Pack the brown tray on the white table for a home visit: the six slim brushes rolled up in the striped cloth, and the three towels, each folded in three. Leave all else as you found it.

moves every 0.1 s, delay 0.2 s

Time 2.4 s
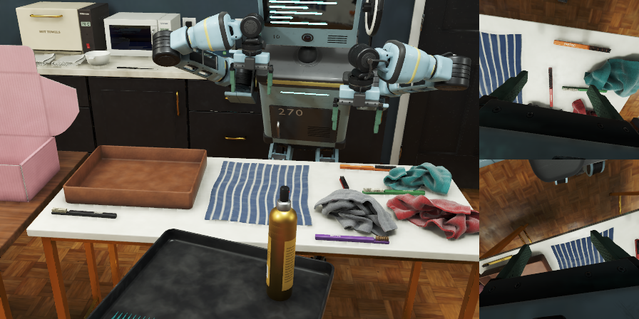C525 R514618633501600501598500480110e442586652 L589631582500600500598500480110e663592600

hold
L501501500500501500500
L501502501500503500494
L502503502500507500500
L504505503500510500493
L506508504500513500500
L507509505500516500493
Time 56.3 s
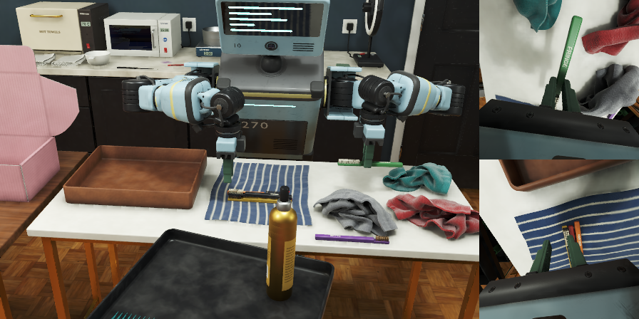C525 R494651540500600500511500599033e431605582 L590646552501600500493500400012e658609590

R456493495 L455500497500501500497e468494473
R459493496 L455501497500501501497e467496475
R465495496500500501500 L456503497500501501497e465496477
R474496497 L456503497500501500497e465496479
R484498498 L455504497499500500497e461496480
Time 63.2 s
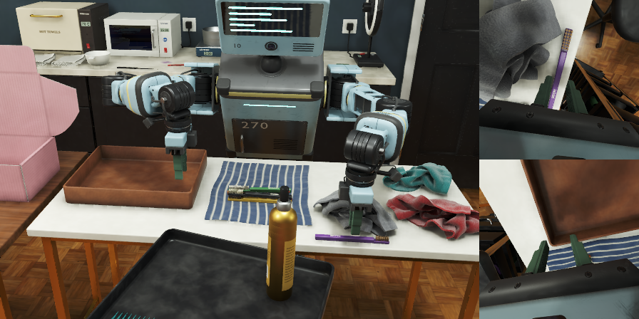C525 R464647537500600500510500599040e413605594 L572661494500600500490500401027e610612561

L500512500
L500511500
L500508501
L500505501
hold
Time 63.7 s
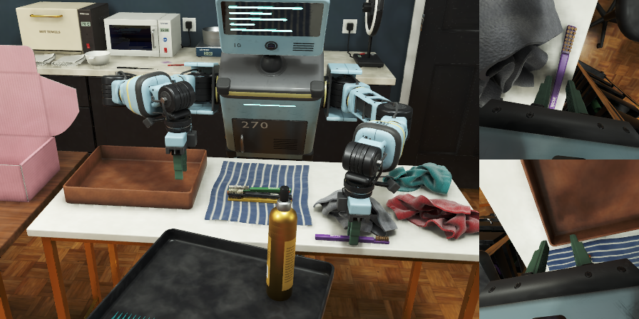C525 R464647537500600500510500599040e413605594 L572668494500600500489500401027e611616561

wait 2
L500500499500500500496
hold
L499500500
L500500500500500500496
L500500500
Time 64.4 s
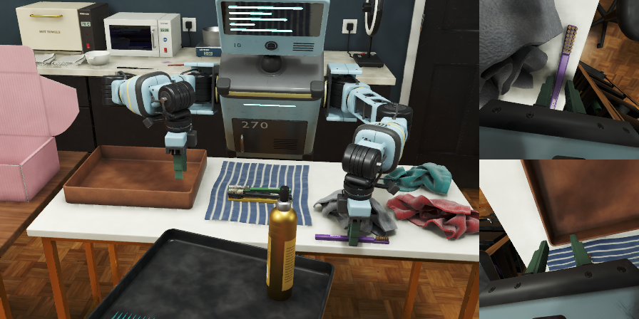C525 R464647537500600500510500599040e413605594 L572669494500600500490500401023e611617561

L500500500500500500496
hold
L500500500500500500496
hold
L500500500500500500497
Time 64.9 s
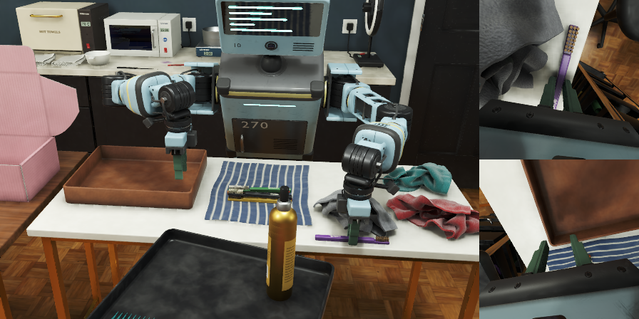C525 R464647537500600500510500599040e413605594 L571669494500600500489500401015e611617561

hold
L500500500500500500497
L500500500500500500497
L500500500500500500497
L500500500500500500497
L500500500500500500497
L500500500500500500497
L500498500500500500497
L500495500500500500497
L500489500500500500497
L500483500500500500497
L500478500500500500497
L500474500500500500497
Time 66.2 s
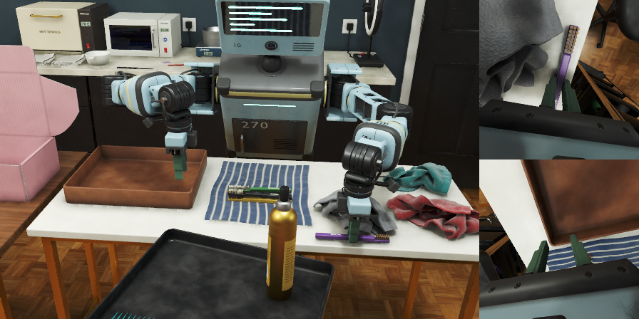C525 R464647537500600500510500599040e413605594 L571667494500600500489500401012e611616561

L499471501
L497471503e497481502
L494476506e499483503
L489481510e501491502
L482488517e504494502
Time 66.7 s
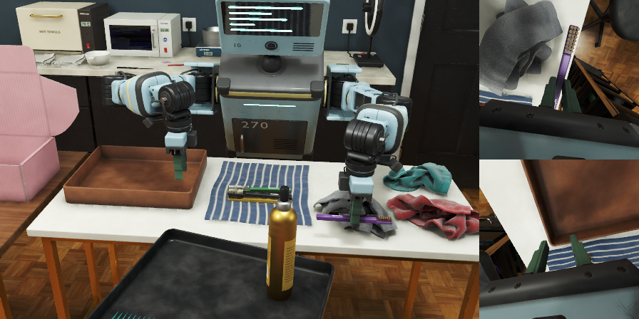C525 R464647537500600500510500599040e413605594 L571653495500600500489500401013e609609561

L476494523
L471495526
L470501529
L469501529500500501497
L469501530500500501497
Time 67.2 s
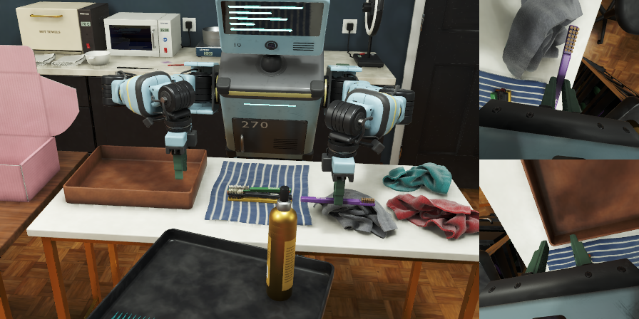C525 R464647538500600500510500599040e413605594 L561647505501600500489500401012e611605562

L468501530500500500497
L468501530500500500497e491497498
L468501530501500500497e489496498
L469501530501500500497e487496499
L469501529500501500497
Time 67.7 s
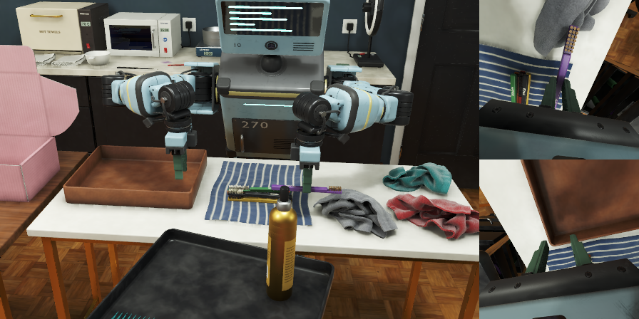C525 R464647537500600500510500599040e413605594 L544647521500600499490499401012e609605562

L469503529500500501497
L469507527500500501497
L471512525501500500497
L474516522501500500497
L478518518500500500497e486504499
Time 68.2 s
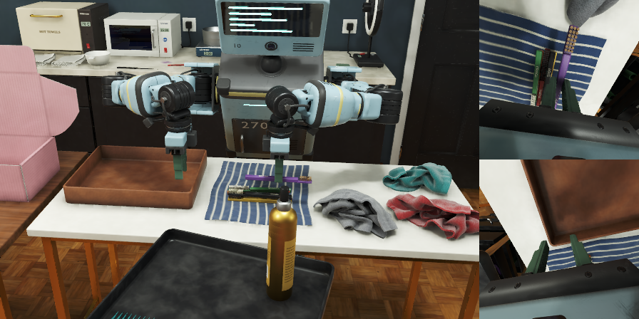C525 R464647537500600500510500599040e413605594 L528649537500600499489499401012e601604561

L484518512500500500497
L490516507500500500497
L495514504500500500497
L499509501500500501497
L500507500500500501497
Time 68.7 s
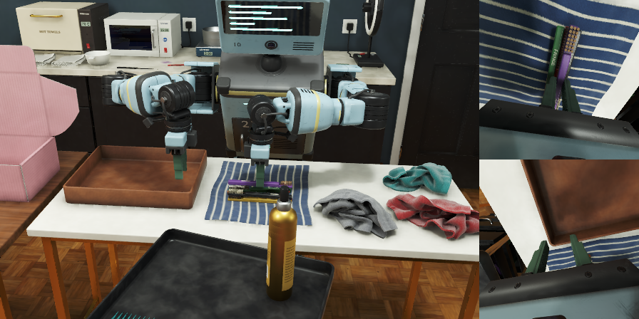C525 R464647537500600500510500599040e413605594 L517658546501600500489500401012e593608560

L500505500500500500497
L500503500500500500497
L500501499500500500497
L500500499500500500497
L500499500500500500497
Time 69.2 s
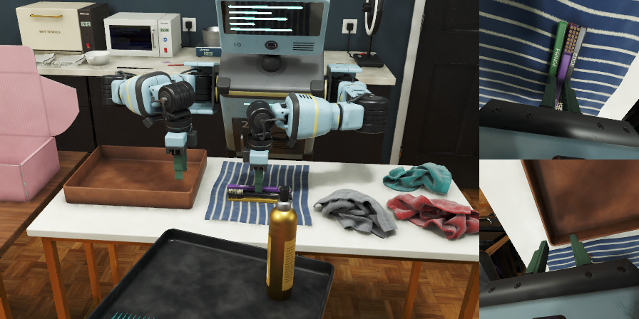C525 R464647537500600500510500599040e413605594 L517662546500600500489500401012e593610560

L500499500500500500497
L500500500500500500497
L500500500500500500508
hold
hold
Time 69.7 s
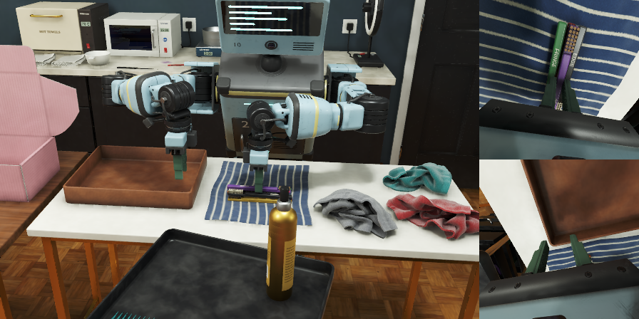C525 R464647537500600500510500599040e413605594 L517662546500600500489500401012e593610560

hold
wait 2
L500498500
L500495500
R501500499 L501490499
R503500498 L502487498500500500503
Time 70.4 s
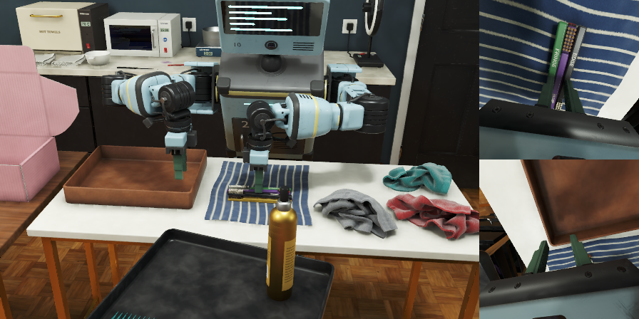C525 R464647537500600500510500599040e413605594 L517661546500600500489500401020e593610560

R509501495 L506487493
R515502491500500500497 L511489487500500500505
R523503486 L516493479
R530503482500500500495 L521496473500500500504
R534504479 L524499469
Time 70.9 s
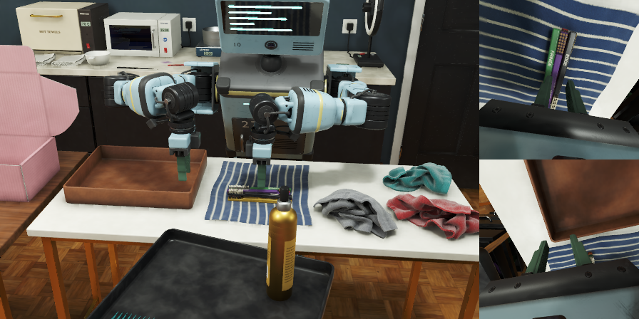C525 R468647535500600500510500599039e416605591 L519655543500600500489500401026e595607560

R536506479 L524501468e509499500
R535510482 L521505469
R532515485 L517507471500500500503
R526518488e524504489 L512509474
R521519492 L507509479
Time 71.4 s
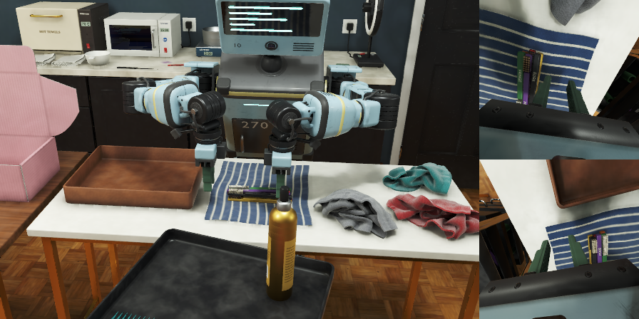C525 R485651525500600501510499599034e433606580 L531655527500600500489500401030e600608560

R514515496 L503508486499500499500
R508511498 L501506491
R503505499
hold
L501500500
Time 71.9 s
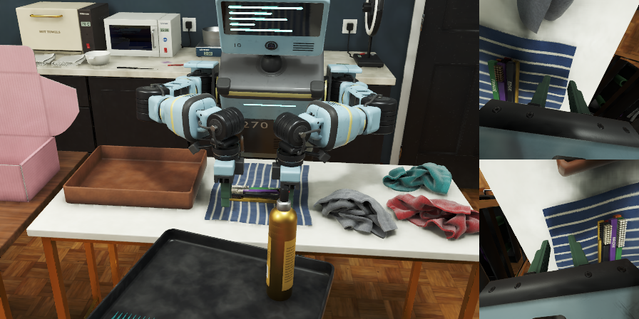C525 R495659521500600500510500599034e442609576 L534659517500600500489500401033e598611560

R500500500
hold
hold
R500502500 L499501500
R500504501 L500503500
R500507501 L500507501
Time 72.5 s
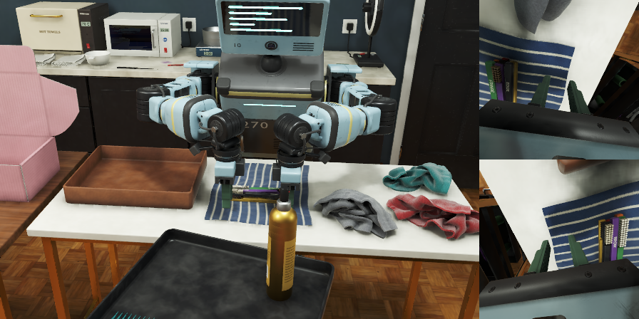C525 R496660521500600500510500599034e442609576 L534660517500600500489500401033e598611560

R500509501 L500510502
R501511502 L500512502
R501512502 L501513502
R500512501 L501512502
R500511501 L500511501
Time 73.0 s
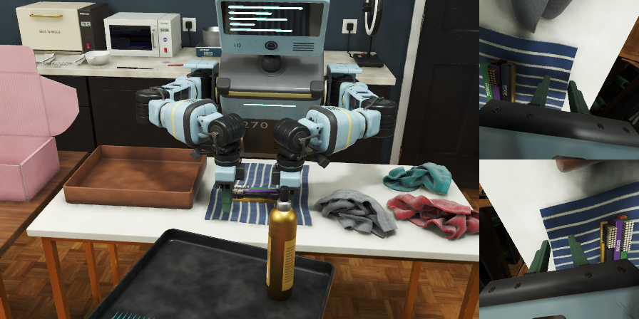C525 R496664522500600500510500599034e441612576 L534664517500600500490500401033e599613559

R500509500 L500509500
R500507500 L500507500
R500505500 L500505500
R500504500 L500504500
R500503500 L500505500
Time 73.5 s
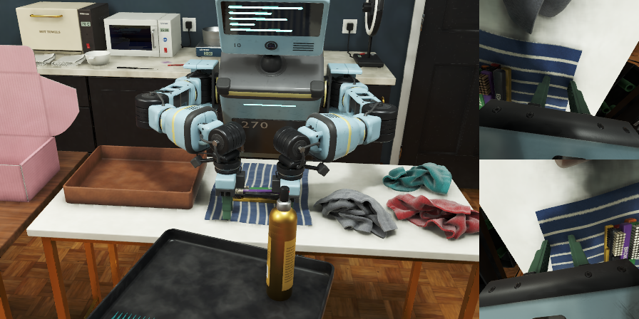C525 R496669522500600500510500599034e441615576 L535669518500600500490500401033e600616559

R500503500
L500506500
hold
R500501499500500500497
hold
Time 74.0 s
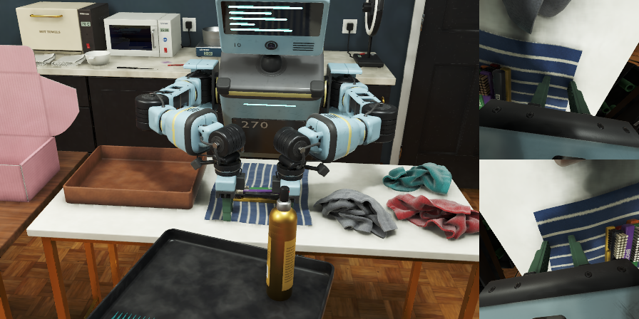C525 R496670522500600500510500599034e441615576 L535669518500600500490500401033e600616559

hold
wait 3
R500501501500500500494 L500504502500500500494
R500502502 L500503503
R500502503500500500494 L500503503500500500494e502497500
R500502503 L500503503
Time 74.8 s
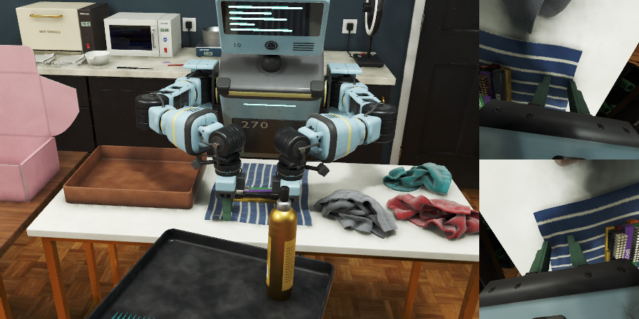C525 R496670522500600500510500599027e441615576 L535669518500600500489500401027e600616559

R500502503500500500494 L501503503500500499494
R500502503 L501503504
R501502505500500500495 L501503505500500500495
R501502506 L501503506
R500502504500500500497 L501503504501500500497
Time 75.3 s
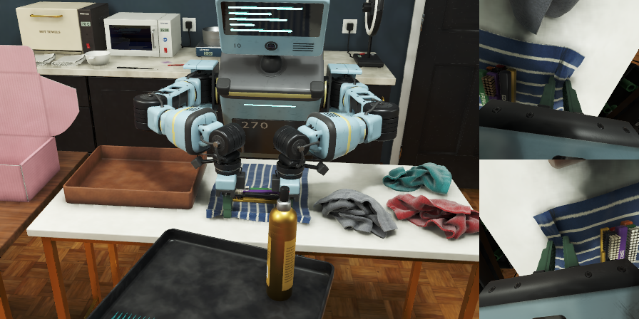C525 R496670524500600500510500599015e439616577 L535669520500600499490500401015e601615559

hold
R500502500500500500497 L500503500500500500497
Re500498500
hold
hold
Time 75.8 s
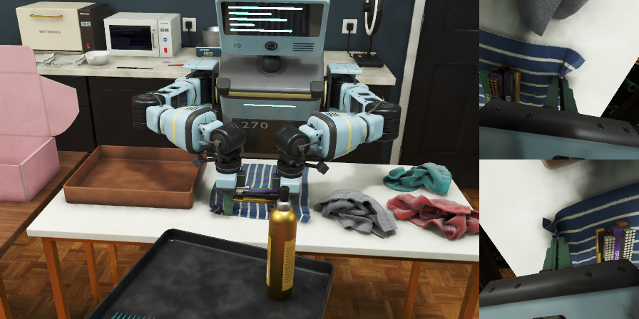C525 R496670526500600500510500599002e438616577 L535669521500600500490499401006e602615559

R499501500 L500501501
R499499500501500500504 L500500501501500499504
R500497501 L500497501
R500494501 L500494502
R500490502 L501490503
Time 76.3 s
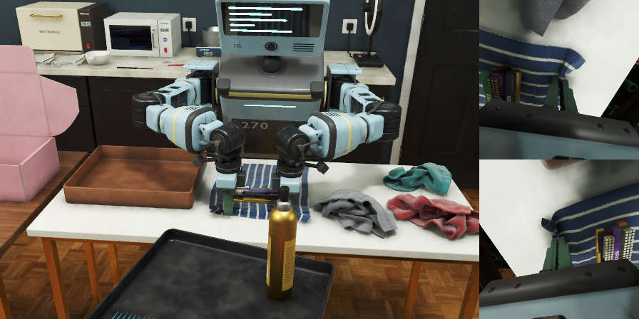C525 R496670526500600500510500599002e438615577 L535669521500600500490500401006e602615559

R500489502 L501489502
R500490502 L500490501
R500492502 L500492501
R500495501 L500494501
R500497501 L500497501
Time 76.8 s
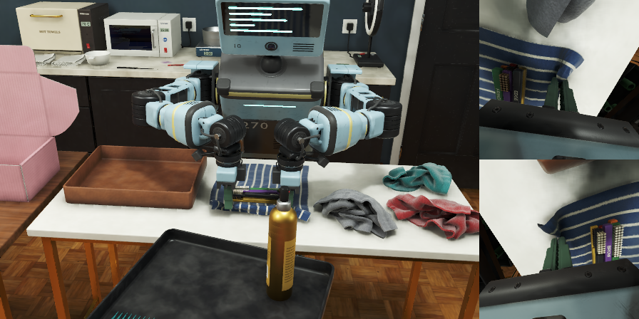C525 R496665527500600500510500599002e438613577 L535664522500600500490500401006e603613560

L500499501
R500499500
hold
hold
hold
R500499502499500500500 L500499501499500500500
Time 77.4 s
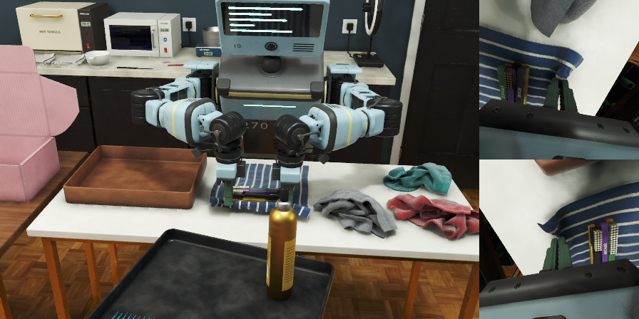C525 R496664527500600500510500599002e438612577 L535663523500600500490500401006e603612560

R500497504498500500500 L500497503498500500500
R500495506496500501500 L500494506497500501500
R501493508495500501500 L501492509495500501500
R501491511494500501500 L501491511494500501500
R500490513494500500500e489489507 L500490513493500501500e511489503
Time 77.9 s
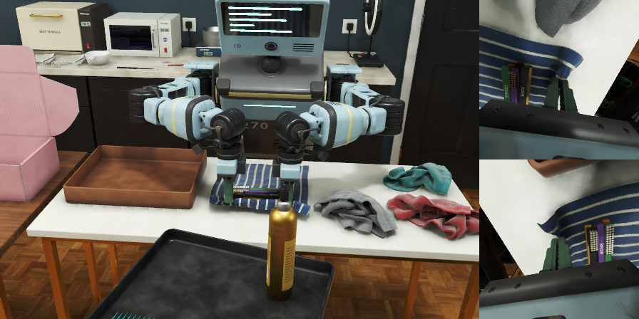C525 R497662529499600496510504599002e436611578 L535661525500600496490496401006e604611560

R500490514493500500500 L499490514492500500500
R500490514491500501500 L500490515492500500500
R501492515490500501500 L500492515491500501500
R501493515490500501500 L500492515489500502500
R501495515489500501500 L500494515488500501500
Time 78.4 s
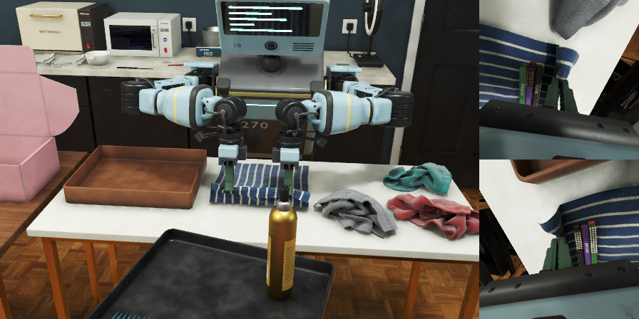C525 R497657536498598481510519598002e430606582 L535656532499598482490482402006e610607562

R501496515488500501500 L500497515489501501500
R500499514488500501500 L500499514489500501500
R500501513488500501500 L500500513488500501500
R501503513488500502500 L500502513487500501500
R501505513487500502500 L500504513487500501500e501495501
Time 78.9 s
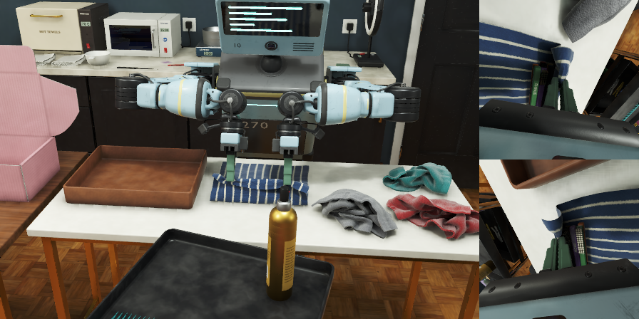C525 R497655544496592461510540591002e425604585 L536654540496592461491461409006e615604563

R501506512487500502500 L500506512487500501500
R500506511487500501500 L500506511487500501500
R500507510488500501500e504500498 L500507510487500501500
R500508509488500502500 L500508509488500500504
R500507508489500502500 L500507508489500500500
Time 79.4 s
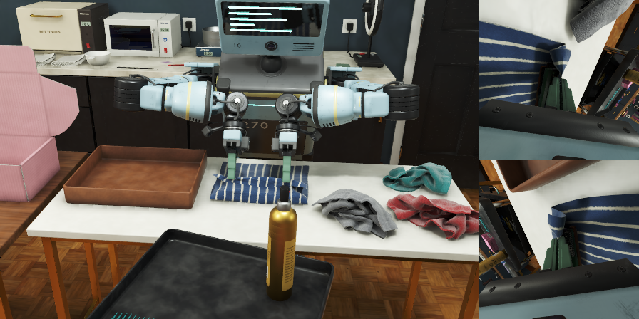C525 R498657550494579439508561579002e424605586 L536656546494579439492439421002e615603564

R500506506491500501500 L500506506491500501500
R501504504493500500500 L500504505493500501500
R501503503496500500500 L500503503496500500500
R500501502498500500500 L500501501498500500500
hold
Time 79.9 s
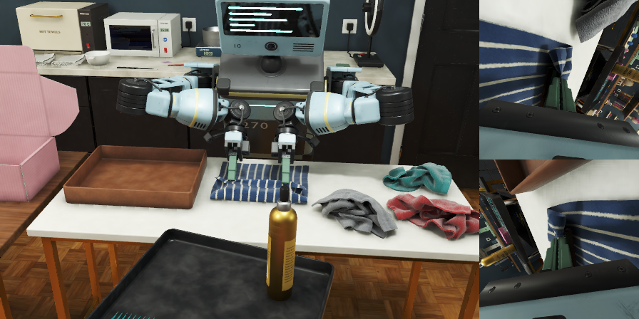C525 R498660554493568427507573567002e427606584 L536659550492568427493426433002e610605562

hold
hold
hold
hold
hold
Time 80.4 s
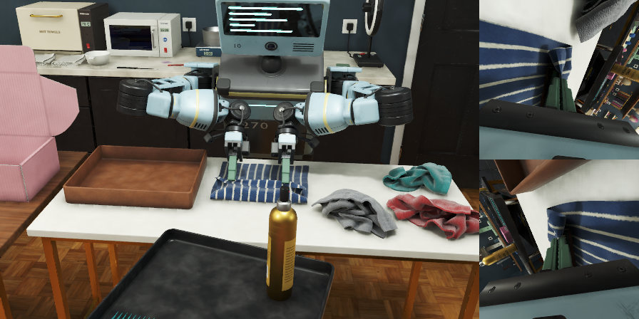C525 R498661554493567426507574567002e427607583 L536659550492567426493426433002e610605562

hold
hold
hold
hold
hold
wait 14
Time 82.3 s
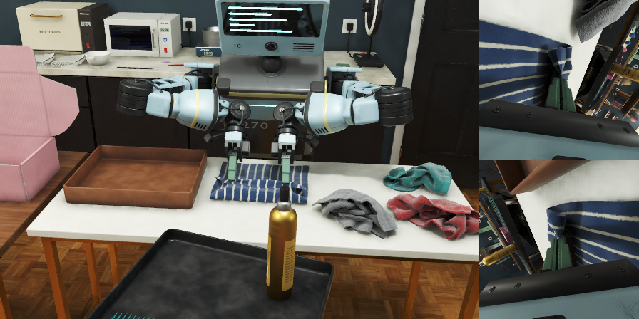C525 R498661554493567426507574567002e427607583 L536659550492567426493426433002e610605562

hold
hold
hold
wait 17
R500501500500500500510 L500501501500500500510
R500501501500500500507 L500501501501500500507
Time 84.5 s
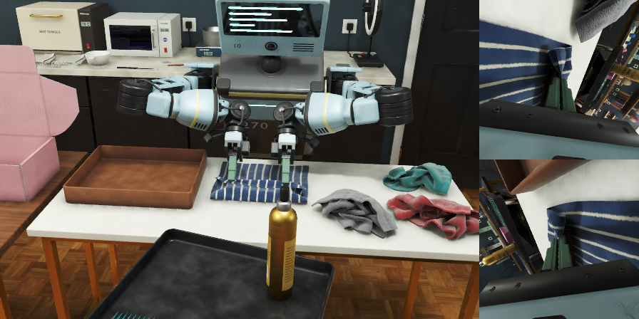C525 R498661554493567426507574567002e427607583 L536659550492567426493426433002e610605562

R500501501501500500500 L500501501
R500501502502500500509 L500501502502500500508
R500502502503500500500 L500502503503500500500
R500502503504500500506 L500502503503500500507
R500502504506500499500 L500502503505500499500
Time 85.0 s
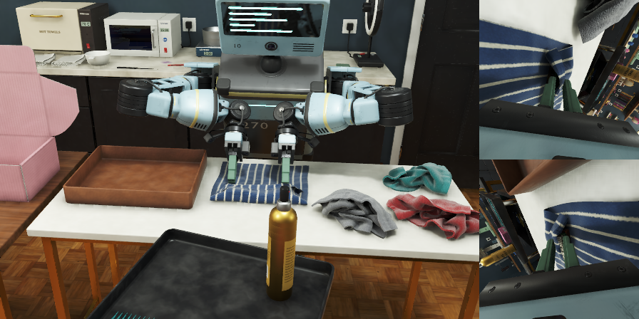C525 R498661555493569428507573568017e427607583 L536660551492569428493427432016e610605562

R501501505508500499500 L501501505508500499500
R501501506511500499500 L501500507512500499500
R501500507513500499503 L501500508514500499503e506496502
R500500509515500499500 L501500508515500499500
R501499509516500498500 L500500508516500499500
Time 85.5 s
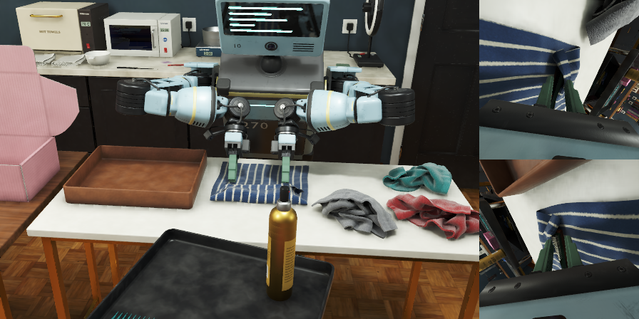C525 R498662557494579439508561579025e426607584 L536661554494579439492439421025e612605562

R501499509516500498500 L501500508516500498500
R501497507516500499509 L501497508516500498509
R500494505516500499500 L501494506516500499500
R500491503517500498511 L500491503517500499511
R500487500517500498500 L500488499517500498500
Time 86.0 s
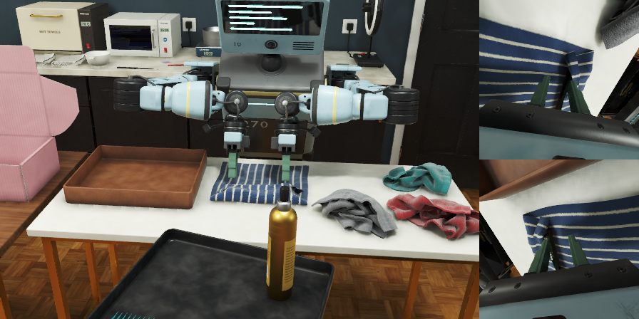C525 R499661562496593465509536593034e424605586 L537660558497593465490464407034e614605563

R500485496517500498513 L499485496517500498513
R501485492516500498500 L498485493517500499500
R501487489516500499512 L497487490516500499512
R502491485514500499500 L496492485514500499500
R503496482512500499509e514500492 L495496482512500499509e494503498
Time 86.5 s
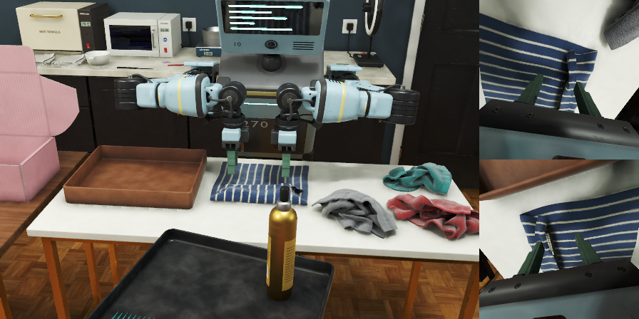C525 R499654560500600495510505599065e425605585 L536652556499600496489496401065e614605563

R503499481510500499500 L494499482510500499500e486500497
R503499482507500499503 L494499483507500499503e485501497
R502499487505500500500 L495499488505500499500
R501500492503500500500 L497500492503500499500
R500501496
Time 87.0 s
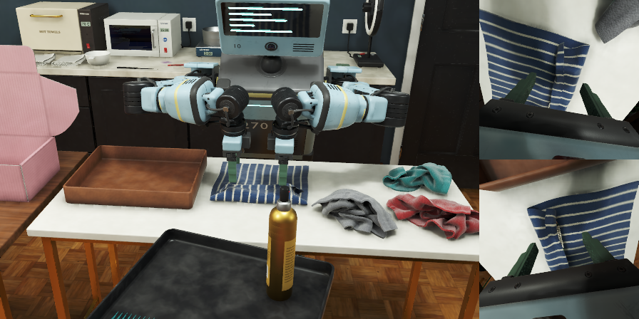C525 R500652551502599515510485598082e432606581 L533651547501599515489515402082e607606561

hold
hold
hold
R501502499499500500500 L500503499499500500500
R502505499498500500496 L499505499498500500496
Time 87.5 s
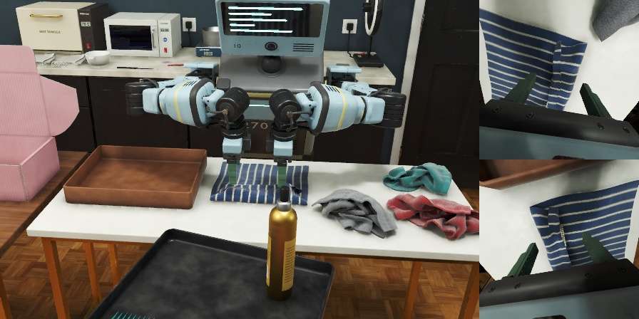C525 R500652549502599517510483598082e434606580 L533651546502599517489517402082e604607561

R503509498496500501500 L499510499496500501500
R504513497494500501494 L498513498493500501494
R506517497492500500496 L498516497492500501496
R505519497492500500496 L497518497492500501495
R504518497493501501500 L498518498494500500500
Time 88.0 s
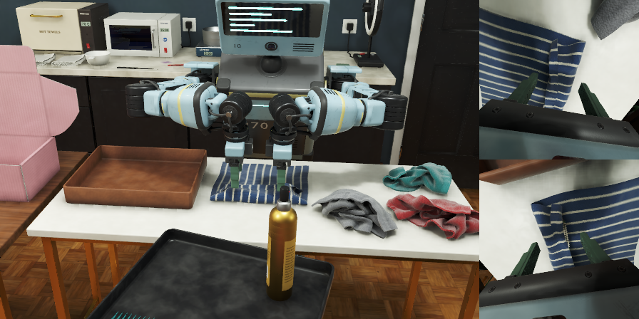C525 R502656548501600510510490599074e434608580 L532655545501600509489509401074e606608561

R503516498495500501500e499503500 L499517499495500500500
R502515499497500500500e499504500 L499515500
R501514500499500500497e499504500 L500514500
R501512501 L500512500
R500510500 L500510500500500500497
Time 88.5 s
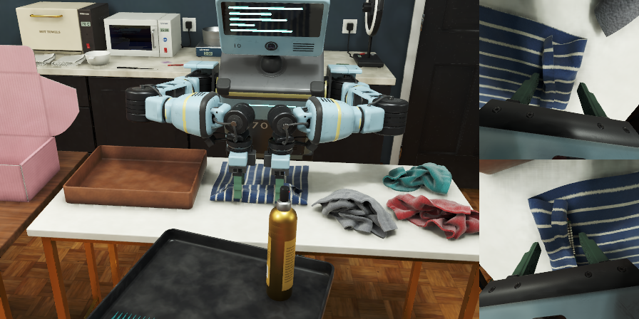C525 R504666547500600500510500599068e433611580 L531664545500600500489500401071e607612560

R500507500 L500506500
R500504500 L500504500
hold
hold
hold
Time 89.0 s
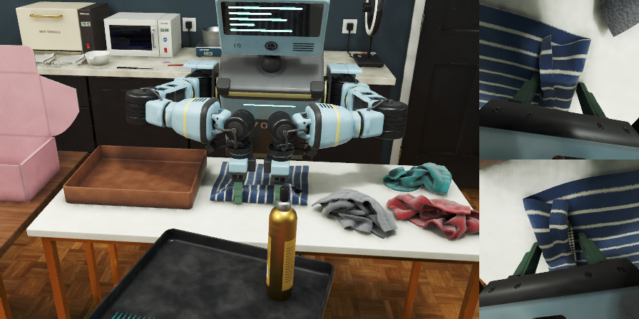C525 R504670547500600500510500599068e434613579 L531668544500600500489500401068e607614560

hold
hold
R500500500500500500493 L500500500500500500493
hold
R500500500500500500494
L500500500500500500494
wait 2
